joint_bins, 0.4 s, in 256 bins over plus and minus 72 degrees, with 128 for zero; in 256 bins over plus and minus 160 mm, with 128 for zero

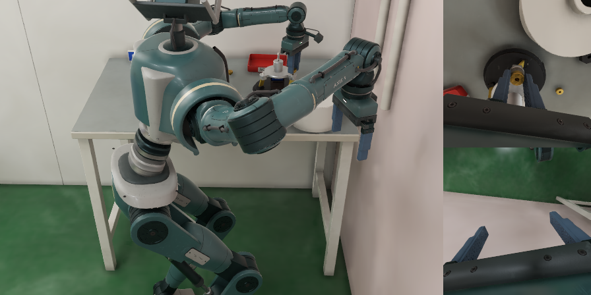R joints 3 118 16 113 123 -95 28, 331 -374 316, 0 0 -100, 0 100 0, 110. L joints 78 54 -71 85 82 -98 152, 515 341 132, 0 0 -100, -84 -55 0, 24. Torso joints 300. Base. Camera -214 -1224 977, 23 79 -57, 96 -29 -2

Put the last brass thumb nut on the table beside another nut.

128 128 128 128 128 128 128 255 129 138 128 154 134 126 126 33 128 128 128 128
